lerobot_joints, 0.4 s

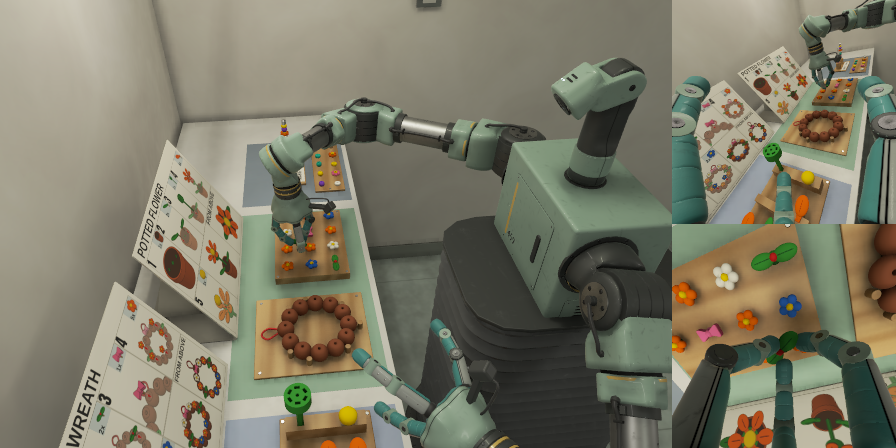R joints 90 35 -84 87 136 -125 55, 536 -210 93, -8 -3 -100, 75 66 -8, 19, tips 0 -13 147, 18 10 146, -16 10 145. L joints 12 52 31 124 -86 80 -125, 407 291 294, 52 -85 -7, -82 -52 23, 142, tips 0 82 147, 71 -41 147, -71 -41 147. Torso joints 252. Base. Camera 515 683 871, -6 -77 -63, -100 9 -1
{"right_j1.pos": 90.0, "right_j2.pos": 35.1, "right_j3.pos": -83.8, "right_j4.pos": 86.9, "right_j5.pos": 135.9, "right_j6.pos": -125.0, "right_j7.pos": 55.0, "right_grip.pos": 13, "right_thumb_x.pos": 0.0, "right_thumb_y.pos": -13.3, "right_thumb_z.pos": 146.6, "right_index_x.pos": 17.8, "right_index_y.pos": 10.2, "right_index_z.pos": 145.6, "right_middle_x.pos": -16.0, "right_middle_y.pos": 9.5, "right_middle_z.pos": 145.2, "left_j1.pos": 11.8, "left_j2.pos": 51.6, "left_j3.pos": 31.0, "left_j4.pos": 123.6, "left_j5.pos": -85.7, "left_j6.pos": 80.2, "left_j7.pos": -124.9, "left_grip.pos": 100, "left_thumb_x.pos": 0.0, "left_thumb_y.pos": 82.0, "left_thumb_z.pos": 146.6, "left_index_x.pos": 71.1, "left_index_y.pos": -41.0, "left_index_z.pos": 146.5, "left_middle_x.pos": -71.1, "left_middle_y.pos": -41.0, "left_middle_z.pos": 146.5, "t1.pos": 252.3, "forward.pos": 0.0, "left.pos": 0.0, "turn_left.pos": 0.0}

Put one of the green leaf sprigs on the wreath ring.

{"right_j1.pos": 93.9, "right_j2.pos": 28.3, "right_j3.pos": -90.3, "right_j4.pos": 86.4, "right_j5.pos": 138.1, "right_j6.pos": -118.5, "right_j7.pos": 75.5, "right_grip.pos": 3, "right_thumb_x.pos": 0.0, "right_thumb_y.pos": -7.7, "right_thumb_z.pos": 143.4, "right_index_x.pos": 13.7, "right_index_y.pos": 4.9, "right_index_z.pos": 143.5, "right_middle_x.pos": -17.0, "right_middle_y.pos": 6.5, "right_middle_z.pos": 145.2, "left_j1.pos": 11.8, "left_j2.pos": 51.7, "left_j3.pos": 31.0, "left_j4.pos": 123.6, "left_j5.pos": -85.6, "left_j6.pos": 80.2, "left_j7.pos": -124.9, "left_grip.pos": 100, "left_thumb_x.pos": 0.0, "left_thumb_y.pos": 82.0, "left_thumb_z.pos": 146.6, "left_index_x.pos": 71.1, "left_index_y.pos": -41.0, "left_index_z.pos": 146.5, "left_middle_x.pos": -71.1, "left_middle_y.pos": -41.0, "left_middle_z.pos": 146.5, "t1.pos": 252.3, "forward.pos": 0.1, "left.pos": 0.1, "turn_left.pos": 0.0}
